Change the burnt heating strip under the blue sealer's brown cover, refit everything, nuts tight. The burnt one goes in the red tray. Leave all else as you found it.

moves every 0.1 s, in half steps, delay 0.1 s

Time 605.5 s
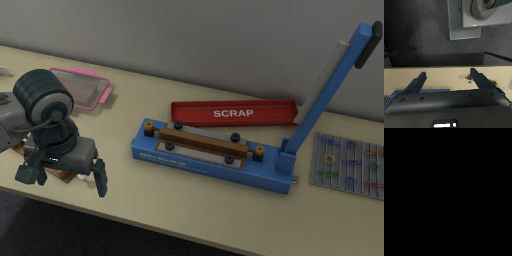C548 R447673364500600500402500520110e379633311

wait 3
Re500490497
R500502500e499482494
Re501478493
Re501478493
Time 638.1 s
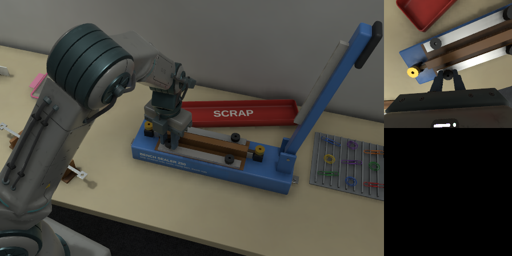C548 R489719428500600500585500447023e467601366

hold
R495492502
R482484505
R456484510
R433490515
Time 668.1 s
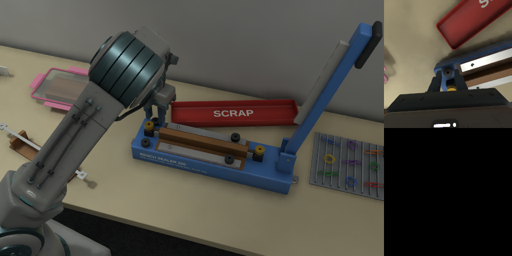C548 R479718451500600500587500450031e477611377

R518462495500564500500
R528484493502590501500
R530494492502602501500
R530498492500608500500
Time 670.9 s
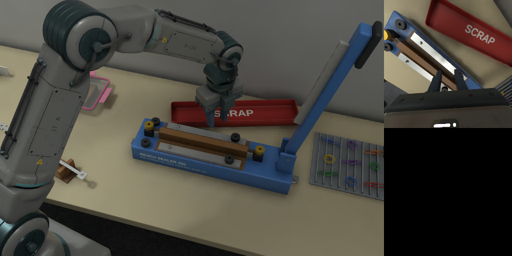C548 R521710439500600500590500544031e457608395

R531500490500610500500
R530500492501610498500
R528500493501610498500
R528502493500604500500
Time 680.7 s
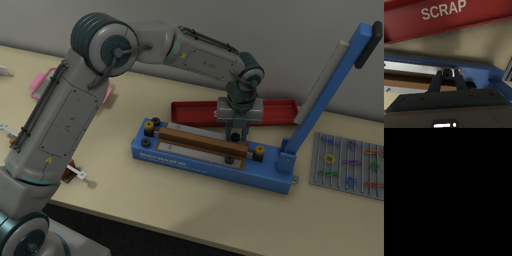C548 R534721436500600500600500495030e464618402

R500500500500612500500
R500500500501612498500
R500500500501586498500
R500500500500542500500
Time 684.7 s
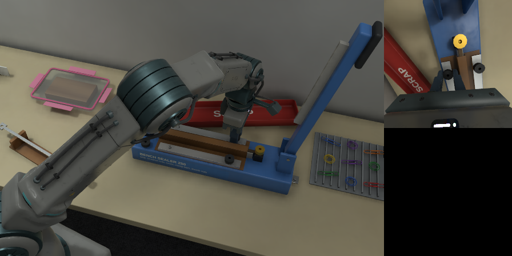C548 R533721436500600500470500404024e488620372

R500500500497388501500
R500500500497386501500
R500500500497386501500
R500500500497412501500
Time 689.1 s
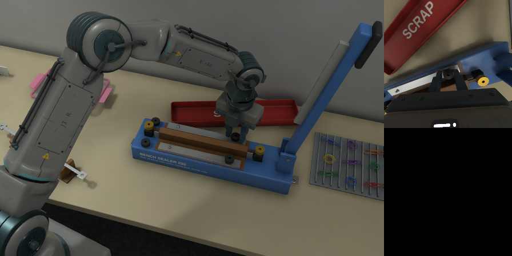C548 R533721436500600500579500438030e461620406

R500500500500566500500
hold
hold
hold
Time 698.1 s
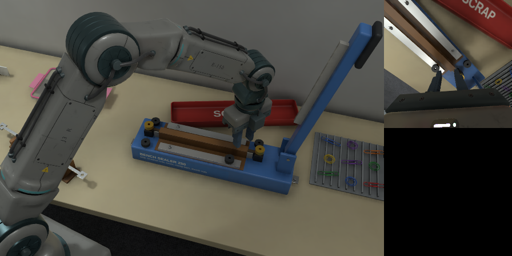C548 R536710423500600500587500548030e466609387

R482500487500612500500
R481500489500612500500
R483500490500612500500
R482502487500610500500
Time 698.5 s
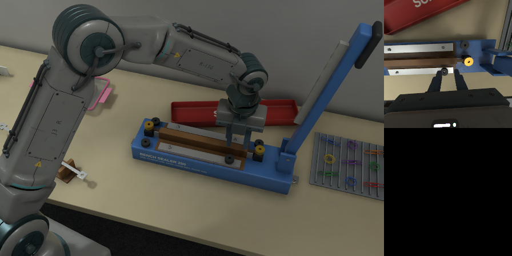C548 R532710420500600500595500469030e460608392

R484508488500600500500
R487516490500584500500
R492524494500552500500e489514528
R496526498500522500500e495516524
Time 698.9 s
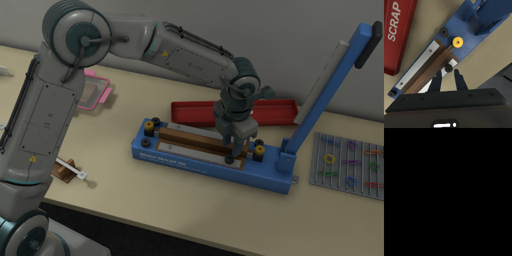C548 R529711418500600500550500413030e455608396

R500518500e500510513
R501506498
hold
hold
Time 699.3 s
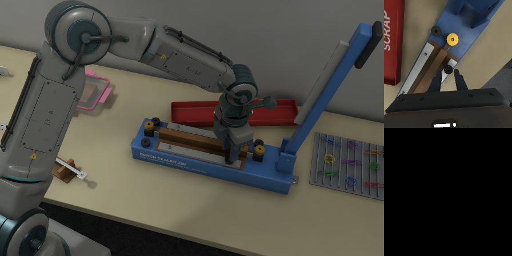C548 R528715417500600500541500409030e454610400

R500506500
R500514500
R500524500
R501526498
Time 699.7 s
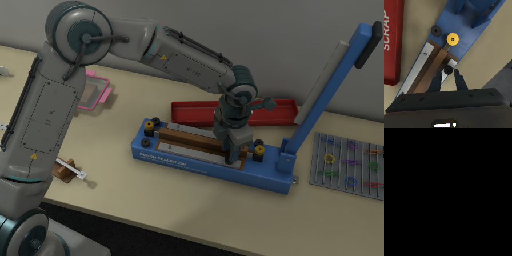C548 R528716418500600500541500409030e455611400

R501522498
R500514500
hold
R500502500
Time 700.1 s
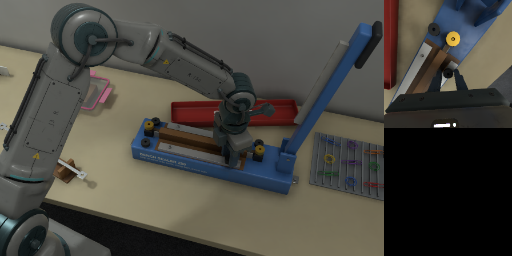C548 R528721417500600500541500409030e456613401

hold
hold
R500500500500500500470
hold
hold
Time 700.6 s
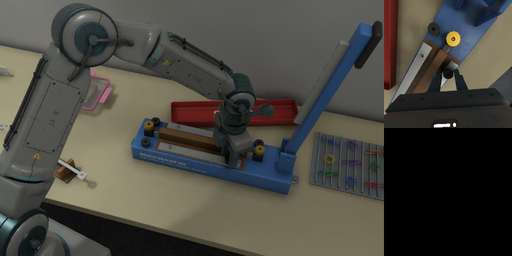C548 R528721417500600500541500409025e457613401

R499500502
R499500502500476500500
R499500502500432500500
R499500502500400500500
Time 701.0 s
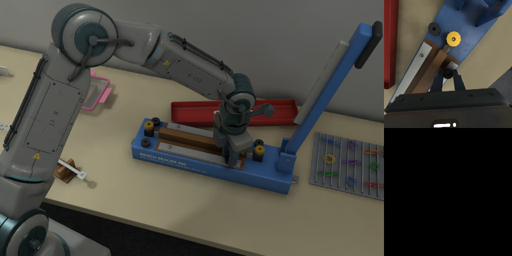C548 R528721417500600500547500412023e457613401

R499500502500388500500
R499500502500386500500
R499500502500386500500
R499500502498388499500
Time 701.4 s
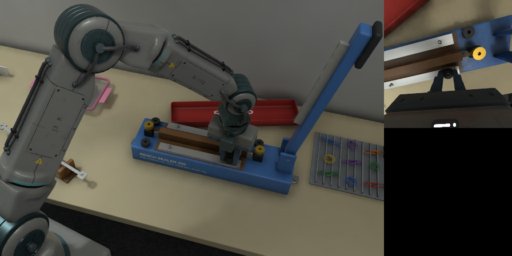C548 R528721417500600500595500469023e460610394

R499500502498388499500
R499500502498388499500
R499500502499386502500
R497500501499386502500
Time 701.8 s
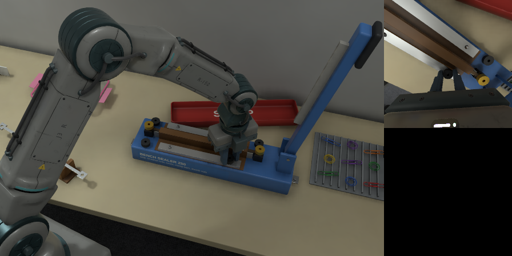C548 R528721417500600500587500549023e464608388

R497500501499388502500
R497500501499388502500
R497500501499388502500e522498466
R497500501497388501500
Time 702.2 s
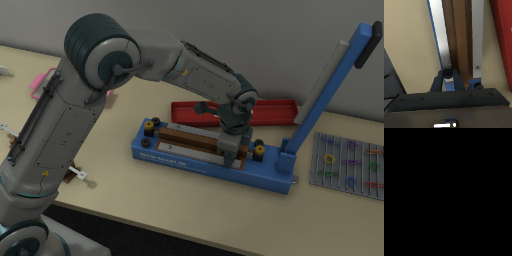C548 R529721417500600500523500597023e468607382

R497500501497388501500
R497500501497388501500
R498500499497388501500
R498500499497388501500
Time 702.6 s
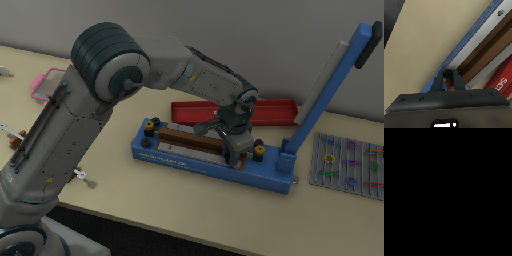C548 R528721417500600500453500588023e472607376

R498500499497388501500
R498500499497388501500e523506469
R498500499498388499500
R498500499498388499500
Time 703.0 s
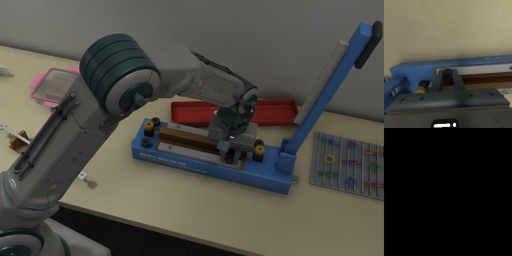C548 R528721418500600500401500516023e477608370

R498500499498388499500
R498502499498388499500
R500502500497388501500
R500502500497388501500
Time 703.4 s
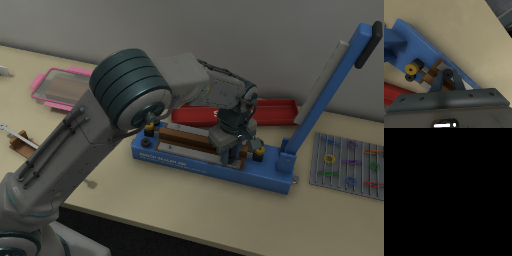C548 R528721418500600500421500438023e481610364

R500502500499388502500e528518464
R500502500499388502500
R500502500497388501500
R500502500497388501500
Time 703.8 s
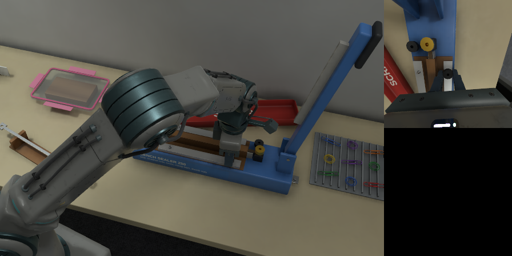C548 R528721417500600500492500400023e486613357

R500502500497388501500
R500502500499412502500
R500502500499456502500
hold
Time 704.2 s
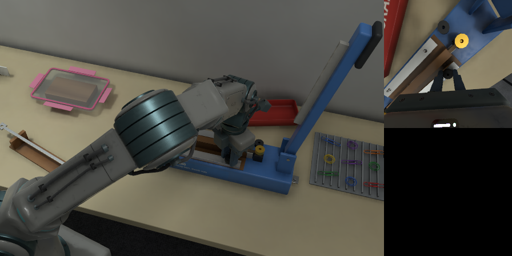C548 R528721417500600500563500422023e490617351

hold
R499502502500500500510
R499502502500500500507
R500502500
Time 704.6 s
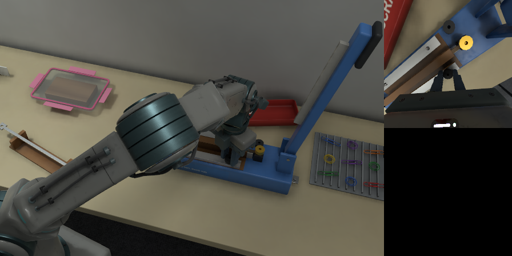C548 R528721417500600500567500426023e491617350

hold
R500500500498508499500
R500500500500546500500
R498500499500588500500
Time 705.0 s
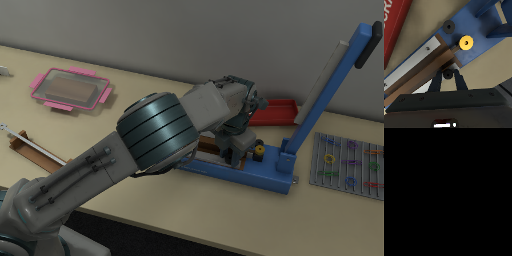C548 R528721417500600500566500425030e491617351

R499498497501608498500e478482523
R500498500501612498500
R500500500503612499500
R500500500503612499500
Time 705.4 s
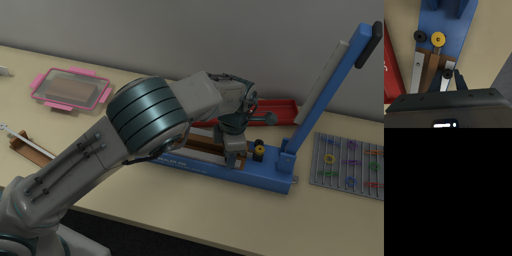C548 R528721417500600500500500400030e487614356

R500500500500612500500
R500498500500612500500
R500498500501612498500
R500498500503612499500
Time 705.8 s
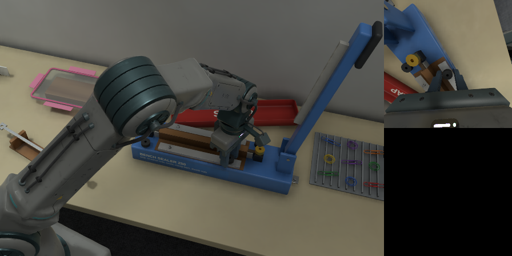C548 R528721417500600500427500432030e482610363

R500500500502612501500
R500500500502612501500
R500500500500612500500
R498500499500612500500
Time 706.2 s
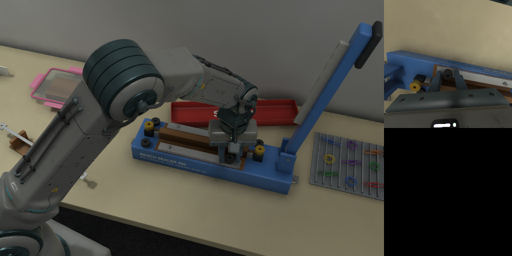C548 R528721417500600500400500508030e477608369

R500500500500612500500
R500500500501612498500
R500500500501612498500
R500500500502612501500
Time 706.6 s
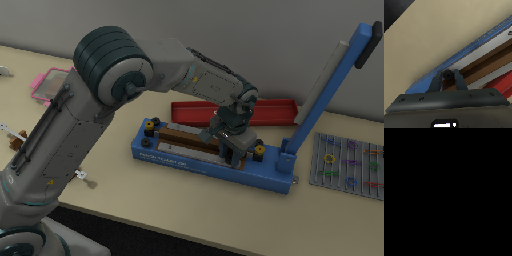C548 R528721417500600500438500579030e472607375

R500500500502612501500
R500500500500610500500e485500522
R499500502500610500500
R500500500501612498500
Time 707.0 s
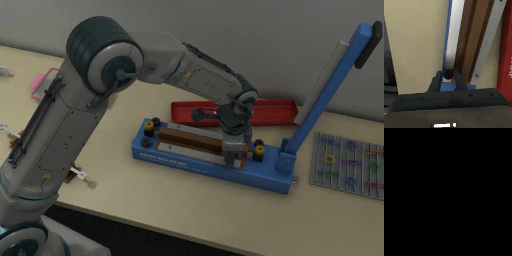C548 R528721417500600500516500599030e469607381

R500500500501612498500
R498500499502612501500
R500500500502612501500
R500500500500612500500
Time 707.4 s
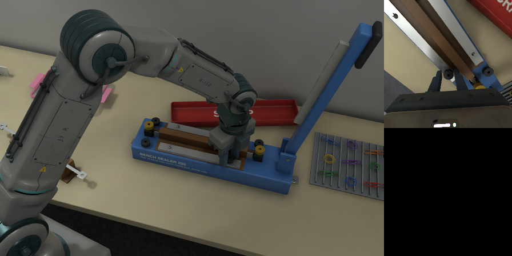C548 R528721417500600500583500556030e465608387

R500500500500612500500
R500500500501612498500
R500500500501612498500
R498500499502612501500
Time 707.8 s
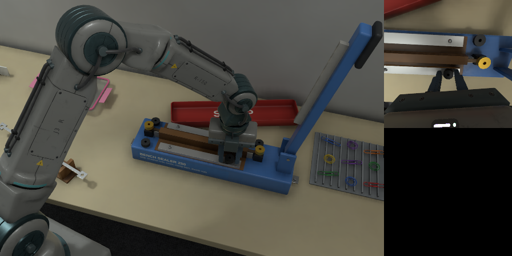C548 R528721417500600500597500477030e461610394

R500500500502612501500
R500500500500604500500
R499500502500566500500
R500500500
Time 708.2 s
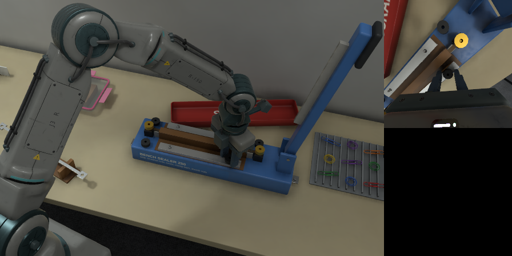C548 R528721417500600500551500414030e457612401

R502500496500504500500
hold
hold
R500500500500498500470
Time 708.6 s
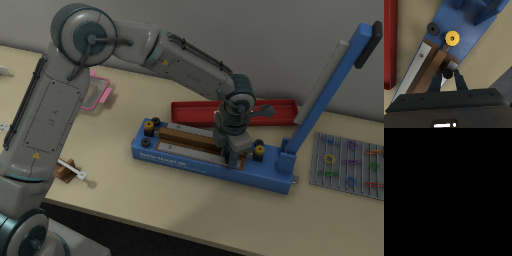C548 R528721417500600500540500409030e456613402

hold
R500500500500500500500
hold
R500500500500492500500
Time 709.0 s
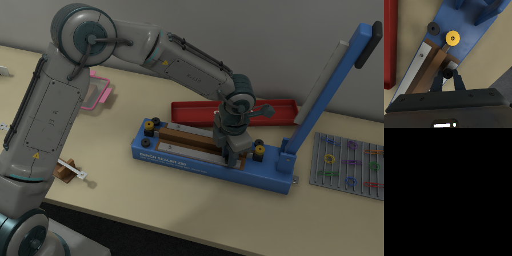C548 R528721417500600500541500409024e456613402

R500500500500454500500e511490481
R500500500498414499500
R500500500498392499500
R499500502498388499500
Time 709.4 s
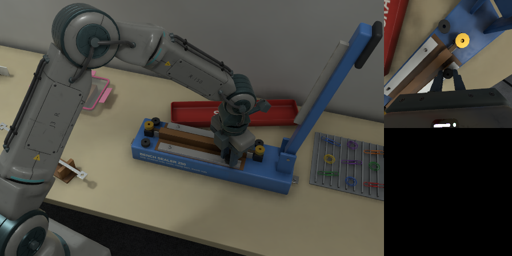C548 R528721417500600500568500426024e458611398

R499498502498388499500
R499498502500388500500
R499498502500388500500
R497498501500386500500
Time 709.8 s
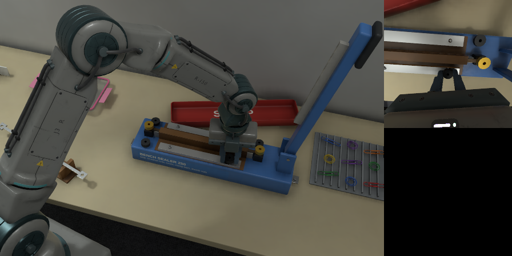C548 R528721417500600500600500499024e462609392

R497498501498386499500
R497498501498388499500
R496498500500388500500
R496498500499388502500e521496464
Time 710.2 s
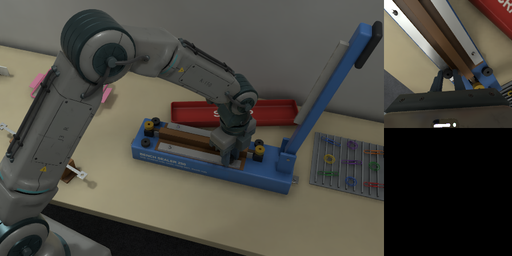C548 R529721417501600500568500573024e466608386

R496498500497388501500
R494498499497388501500
R494498499497386501500
R495498497497386501500
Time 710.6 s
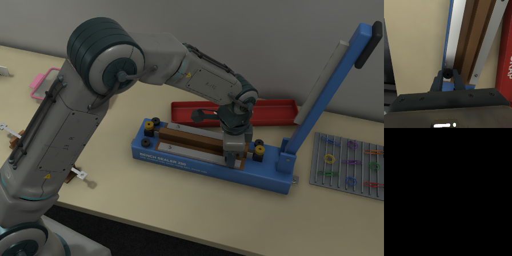C548 R529721417501600501503499600024e470607379

R495498497497388503500
R495498497496388500500
R495498496496388500500
R495498496497388501500
